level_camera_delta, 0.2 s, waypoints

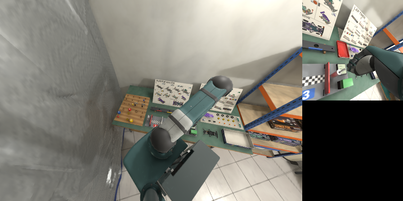R 381 885 395, 4 100 3, 80 -5 60, 0, tips 16 43 124, 23 51 125, 6 50 125. Base. Camera 1053, 0 81 59, 100 0 0

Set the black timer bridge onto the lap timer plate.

R500511500500500500500t500503499i500498500m500499499 B500500500
